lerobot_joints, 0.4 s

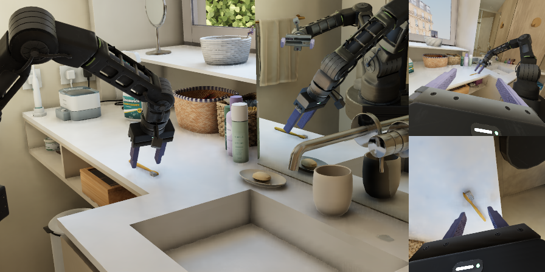R joints -58 -25 -109 105 1 52 82, 364 -516 32, 47 35 -81, -60 80 0, 60. L joints -89 -45 -90 129 26 54 70, 383 58 238, 2 -100 -7, -100 -1 -7, 110. Torso joints 506. Camera -971 -989 490, 94 21 -27, 21 -98 -4
{"right_j1.pos": -58.2, "right_j2.pos": -25.5, "right_j3.pos": -109.1, "right_j4.pos": 105.1, "right_j5.pos": 0.8, "right_j6.pos": 51.7, "right_j7.pos": 82.1, "right_grip.pos": 54, "left_j1.pos": -88.9, "left_j2.pos": -44.9, "left_j3.pos": -89.8, "left_j4.pos": 128.6, "left_j5.pos": 26.3, "left_j6.pos": 54.3, "left_j7.pos": 69.8, "left_grip.pos": 100, "t1.pos": 506.5}

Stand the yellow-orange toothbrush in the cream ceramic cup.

{"right_j1.pos": -61.9, "right_j2.pos": -27.5, "right_j3.pos": -111.6, "right_j4.pos": 105.5, "right_j5.pos": -1.1, "right_j6.pos": 49.2, "right_j7.pos": 83.6, "right_grip.pos": 18, "left_j1.pos": -88.9, "left_j2.pos": -44.9, "left_j3.pos": -89.8, "left_j4.pos": 128.6, "left_j5.pos": 26.3, "left_j6.pos": 54.3, "left_j7.pos": 69.8, "left_grip.pos": 100, "t1.pos": 506.4}
